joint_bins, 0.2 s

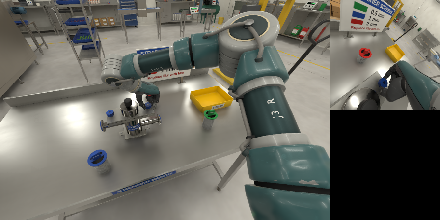R joints 116 21 -117 93 -94 98 -48, 574 -96 143, 0 -1 -100, 40 -92 1, 11, tips 15 28 124, 15 65 125, 6 44 71, -10 40 63, -21 39 57. Torso joints 670. Base. Camera 134 -28 517, 70 -23 -68, -31 -95 0

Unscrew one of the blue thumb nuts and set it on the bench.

131 138 128 144 113 112 103 0 128 128 128 128 128 128 128 128 127 128 128 127 128 128 127 128 128 128 128
